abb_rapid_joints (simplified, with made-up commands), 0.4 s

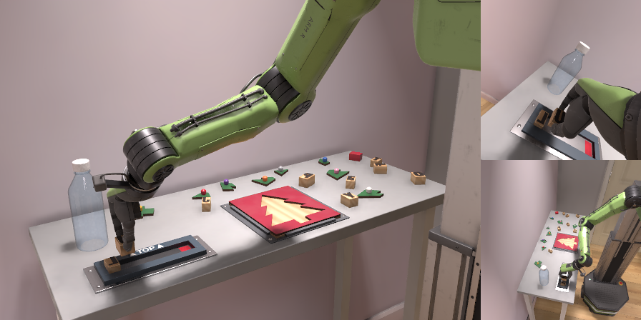R joints -14 40 98 -87 105, 337 -498 69, 7 -5 -100, -8 -100 4, 18, tips 15 23 124, 15 68 125, 6 45 62, -10 43 56. Torso joints 887. Base. Camera 601 273 491, -54 -78 -33, -82 58 -3
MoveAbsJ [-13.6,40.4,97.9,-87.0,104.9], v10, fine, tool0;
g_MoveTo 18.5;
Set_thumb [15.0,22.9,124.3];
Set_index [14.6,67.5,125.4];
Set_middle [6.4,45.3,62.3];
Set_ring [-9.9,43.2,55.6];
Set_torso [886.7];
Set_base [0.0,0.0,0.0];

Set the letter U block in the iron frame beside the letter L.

MoveAbsJ [-13.3,40.2,97.0,-86.5,104.4], v10, fine, tool0;
g_MoveTo 3.1;
Set_thumb [15.5,34.5,122.1];
Set_index [16.2,55.3,122.5];
Set_middle [6.5,45.3,62.2];
Set_ring [-9.9,43.3,55.6];
Set_base [0.1,0.0,0.0];
